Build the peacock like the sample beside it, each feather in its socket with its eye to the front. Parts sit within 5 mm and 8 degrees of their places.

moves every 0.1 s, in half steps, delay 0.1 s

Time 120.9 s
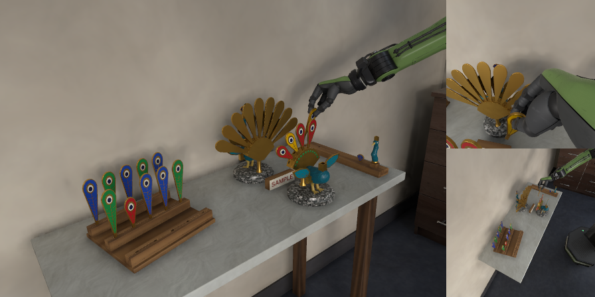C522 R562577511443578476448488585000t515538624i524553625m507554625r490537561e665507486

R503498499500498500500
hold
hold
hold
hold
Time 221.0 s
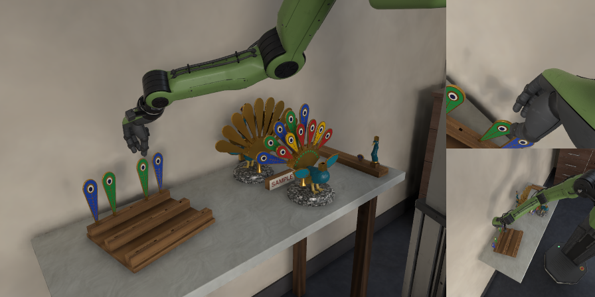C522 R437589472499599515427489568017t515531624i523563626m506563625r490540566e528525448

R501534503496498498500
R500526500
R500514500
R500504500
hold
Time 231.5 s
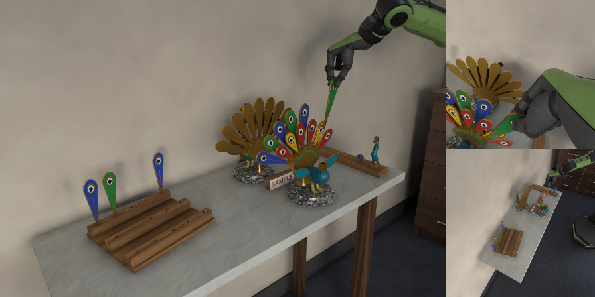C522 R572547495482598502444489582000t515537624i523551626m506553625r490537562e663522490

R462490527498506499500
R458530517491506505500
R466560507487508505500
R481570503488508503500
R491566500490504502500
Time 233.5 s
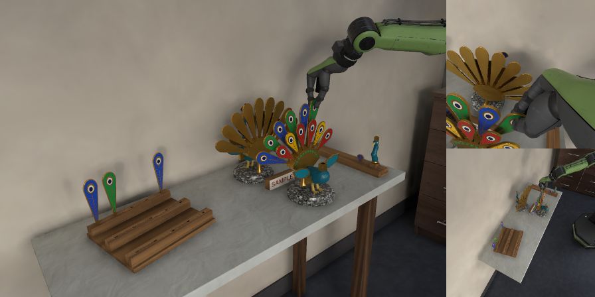C522 R560566500482598492448498586000t515538624i524552626m506553625r490537562e657522483

R498506499500498500500i499497499r500499501
R498512499
R496516498499498502500
R496516498499498502500r500499501
hold
hold
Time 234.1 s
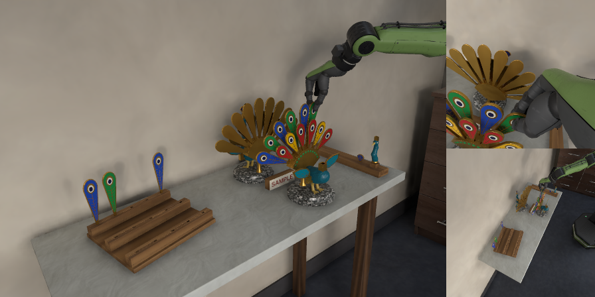C522 R560570500482598491447498585000t515538624i523552626m506553625r490535564e657522482

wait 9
R498500499
hold
hold
hold
hold
Rt501505498i500499499m500498499
Rt500501500i500501500m500499500
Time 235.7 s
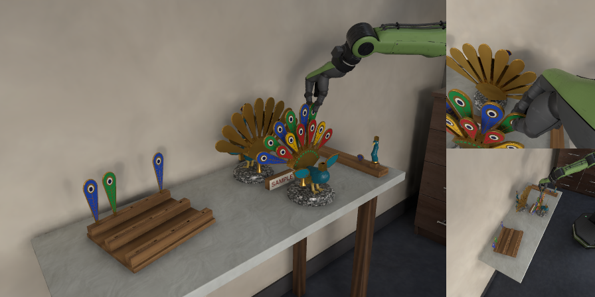C522 R559570500482598491447498585000t515537624i523552626m506553625r490535564e656522482

Rt500499500i500502500m500502500
Rt500498500i500505501m500503500
Rt500497500i500504501m500505500
R500498500t501493500i500514500m500508500r500501501
R504488502r500503501
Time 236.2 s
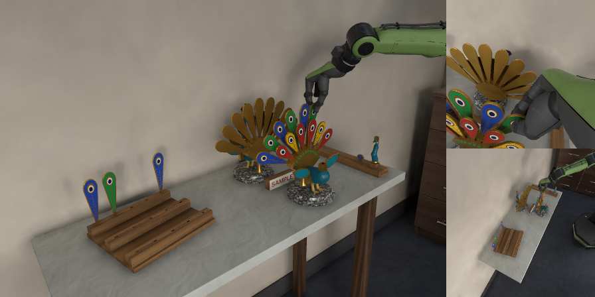C522 R559570500482598491447498585006t514533625i522552626m506557625r490535564e656522482

R506476502503502499500t501497500i501511500r500504501
R508462501504502500500t500501500i501503499
R509456495504498500500r500502501
R506470466504488502500
R499488432504474502500
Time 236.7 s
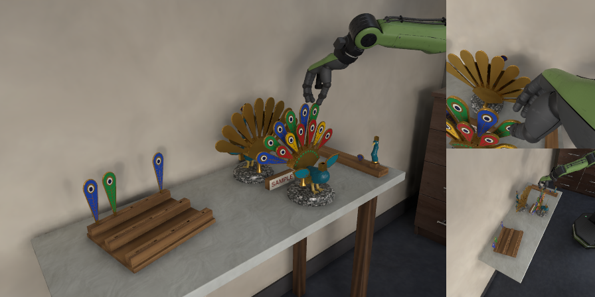C522 R561562499482598494447495584018t515530625i523563625m506562625r490539566e658522484

R496502409503464503500
R495506402504462506500
R498508410502466505500
R500506424502472505500
R501502444502478505500
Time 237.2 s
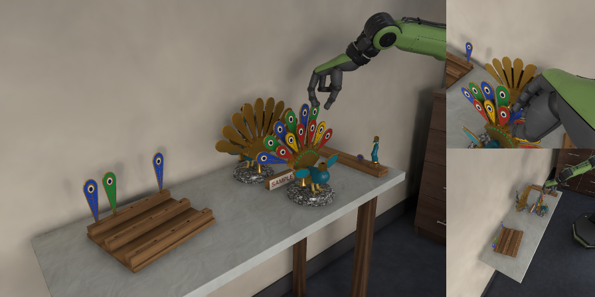C522 R561562477480598491424491565017t515530625i524563625m506562625r490540566e663529477

R502500461500486504500
R502500479
R501500492500498500500
hold
hold
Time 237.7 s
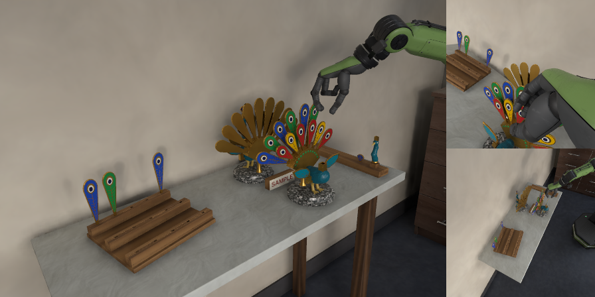C522 R561562470479597490419488558017t515530625i524563625m506562625r490540566e664531475

hold
B504500499
B512500498
B522500496
B530500493
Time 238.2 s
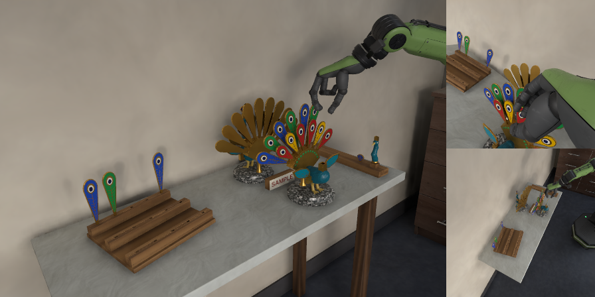C522 R558562470478597490419488558017t515530625i524563625m506562625r490540566e660531474

R492504499 B538500491
B546500490
B553499489
B558499487
B564499487
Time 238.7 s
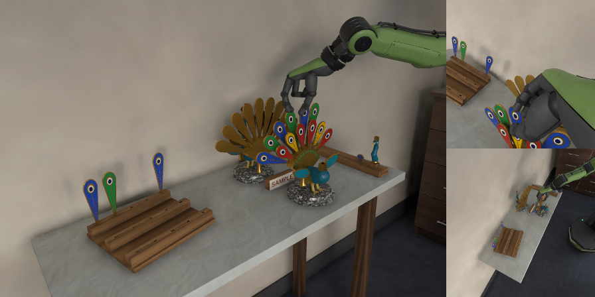C522 R536562471478597491422488561017t515530625i524563625m506562625r490540566e639530471

B568499487
B571499485
B572499485
B573499486
B573499485
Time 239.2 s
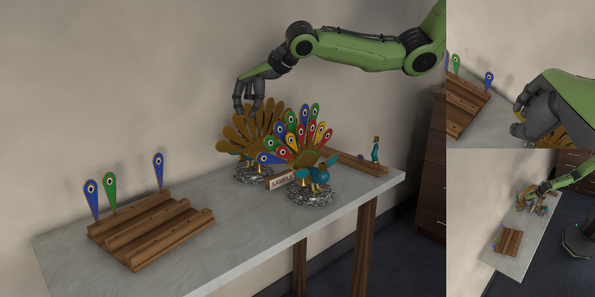C522 R503562473478597492425488565017t515530625i524563625m506562625r490540566e606531468

B572499485
B569499486
B566499487
B562499488
B556499489
